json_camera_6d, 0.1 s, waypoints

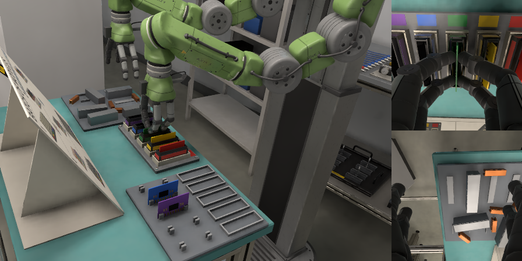R -243 -208 1181, -9 86 51, 54 47 -70, 126, tips 18 -74 147, 18 74 147, -18 74 147, -18 -74 147. L -105 -12 951, -11 85 52, 53 49 -69, 1, tips 19 8 146, 18 -9 146, -18 -8 146, -18 8 146. Base. Camera 542, 10 -86 -51
{"right": {"position": [-0.243, -0.208, 1.181], "rotation": [0.837, -0.209, 0.507, 0.540, 0.472, -0.697], "gripper": 0.126, "thumb": [0.018, -0.074, 0.147], "index": [0.018, 0.074, 0.147], "middle": [-0.018, 0.074, 0.147], "ring": [-0.018, -0.074, 0.147]}, "left": {"position": [-0.105, -0.012, 0.951], "rotation": [0.843, -0.203, 0.498, 0.527, 0.494, -0.691], "gripper": 0.001, "thumb": [0.019, 0.008, 0.146], "index": [0.018, -0.009, 0.146], "middle": [-0.018, -0.008, 0.146], "ring": [-0.018, 0.008, 0.146]}, "base": [0.000, 0.000, 0.000]}

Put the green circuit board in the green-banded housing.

{"right": {"position": [-0.244, -0.208, 1.182], "rotation": [0.836, -0.208, 0.507, 0.540, 0.472, -0.697], "gripper": 0.126, "thumb": [0.018, -0.074, 0.147], "index": [0.018, 0.074, 0.147], "middle": [-0.018, 0.074, 0.147], "ring": [-0.018, -0.074, 0.147]}, "left": {"position": [-0.105, -0.011, 0.951], "rotation": [0.843, -0.204, 0.497, 0.527, 0.494, -0.691], "gripper": 0.009, "thumb": [0.019, 0.013, 0.145], "index": [0.018, -0.013, 0.146], "middle": [-0.018, -0.014, 0.146], "ring": [-0.018, 0.014, 0.146]}, "base": [0.001, -0.001, 0.000]}
